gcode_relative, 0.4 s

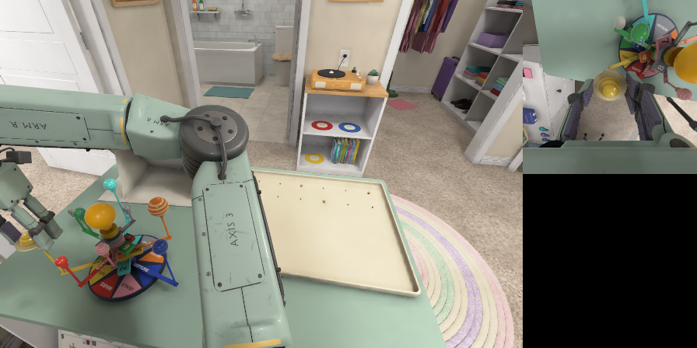R 556 397 171, 0 0 -100, -5 -100 0, 51. Base. Camera 242 -6 531, 79 -6 -61, -7 -100 0

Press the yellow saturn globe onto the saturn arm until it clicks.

G91 G1 X0.5 Y0.4 Z-10.9 A0.0 B0.0 C0.0 S41.7
